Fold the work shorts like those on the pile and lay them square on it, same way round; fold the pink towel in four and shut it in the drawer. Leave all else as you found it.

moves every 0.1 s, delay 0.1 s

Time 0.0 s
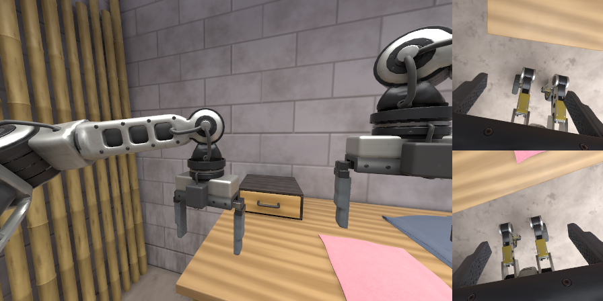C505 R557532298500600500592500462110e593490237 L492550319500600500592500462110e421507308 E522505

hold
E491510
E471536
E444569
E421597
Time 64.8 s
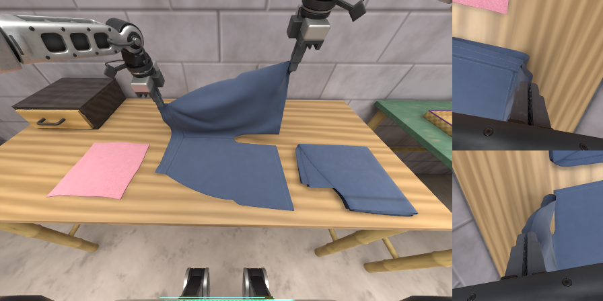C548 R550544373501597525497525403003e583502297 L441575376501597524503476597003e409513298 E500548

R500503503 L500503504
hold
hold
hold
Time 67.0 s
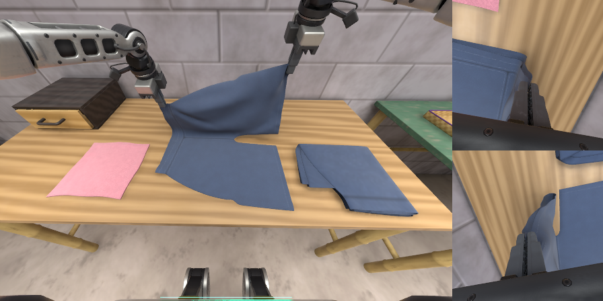C548 R550546376501597526497526404003e582503298 L441577379501597526503474597003e411514299 E500548

R501513497 L500500498
R502515495 L499500497
R501513493 L500501495
R501511491 L500502493
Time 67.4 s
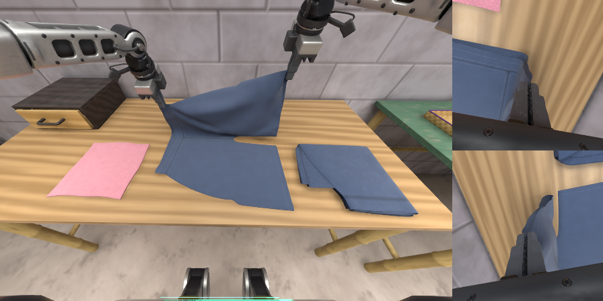C548 R551551374501596526497526404003e584505297 L441578378501597526503474597003e410514299 E500548

R501509488501500500500e512497493 L499502492501499500500
R501506484502500500500 L499503491502499500500e491494493
R500504481 L499503489502500500500
R500505480501500500500 L499504488502500500500
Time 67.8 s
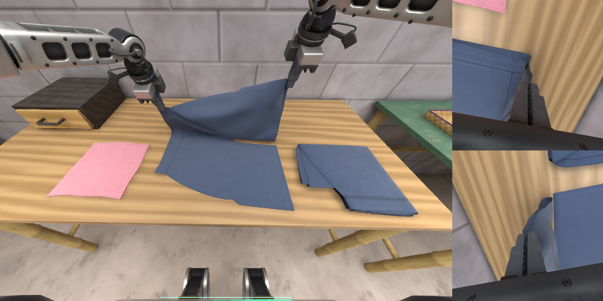C548 R551555369501596528497528404003e590504294 L441579374500596528502472596003e407513297 E500548

R500507479501500500500 L499505488
R500508479502500500500 L499506489502500500500
R501510480502500500500 L499506489
R501511480502500500500 L499507489502500500500
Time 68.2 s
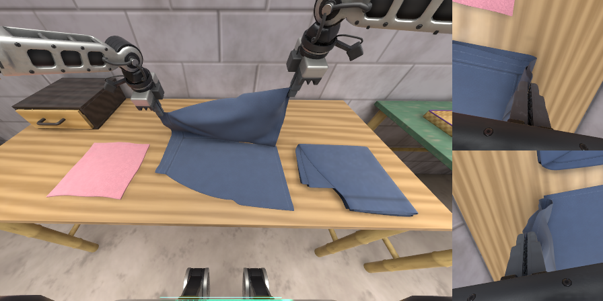C548 R551558360501595531498531405003e597504289 L441581369501595530502470595003e403512294 E500548

R500512480502500500500 L500508489503500500500
R499513479503500500500 L500509489503500500500
R500513480 L500509490502500500500
R500508487 L499506494
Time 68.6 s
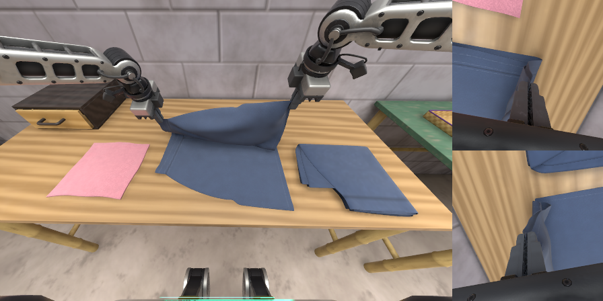C548 R551563351501594534498534406003e603505285 L440585364501594533502467594003e399512291 E500548

hold
hold
L500500500
hold
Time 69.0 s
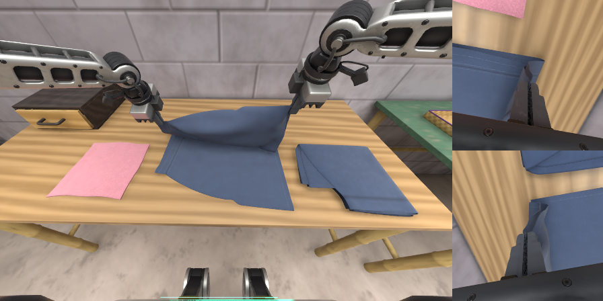C548 R551565349501594534497534406003e605506284 L440586363501594534502466594003e398512290 E500548

hold
hold
hold
hold
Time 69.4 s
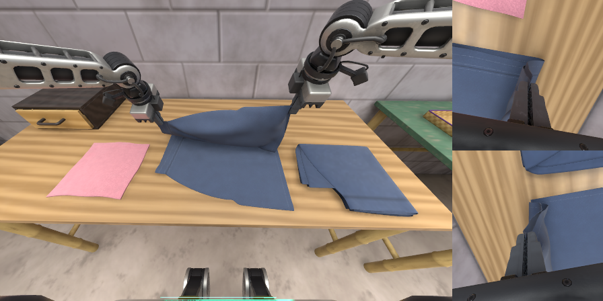C548 R551565349501594534497534406003e605506284 L440586363501594534502466594003e398512290 E500548

hold
hold
hold
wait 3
R500491511 L500494506
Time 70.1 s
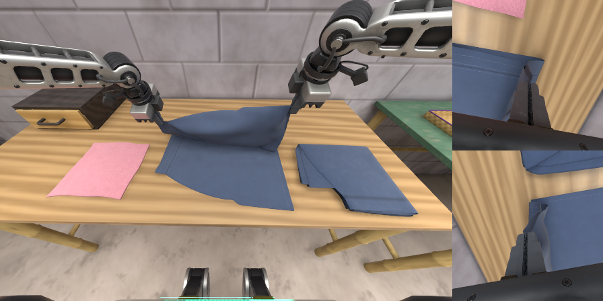C548 R551565349501594534497534406003e605506284 L440586363501594534502466594003e398513290 E500548

R500483521499500500500 L500489513499500500500
R500481526 L501487515498500500500
R500484526499500500500 L501489514497500500500
R500487525499500500500 L501492513
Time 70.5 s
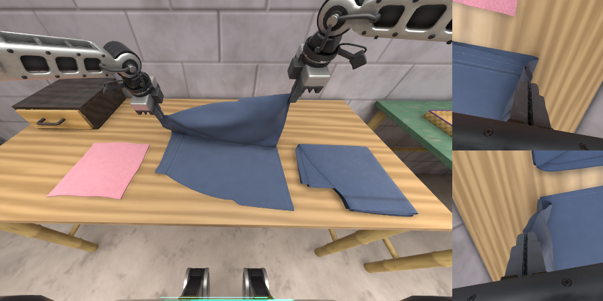C548 R551558358501595532498532405003e601504287 L441582368501595532502468595003e400512292 E500548

R500492525499500500500 L500495512498500500500
R500497527 L500498512
R500499528 L500499512
R500501529 L501500511
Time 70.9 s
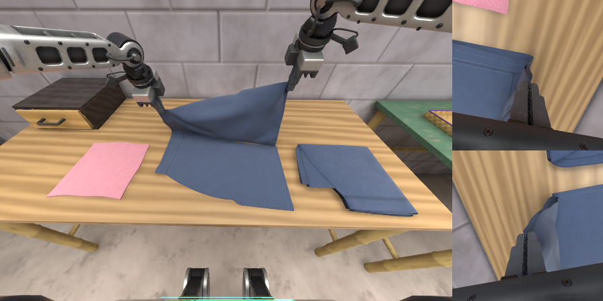C548 R551556369501595531497531405003e593505292 L441580374501596529503471596003e405513296 E500548

R500502530 L500500511
R500503528 L500501510
R500503525 L500501509
R500503518 L500501507
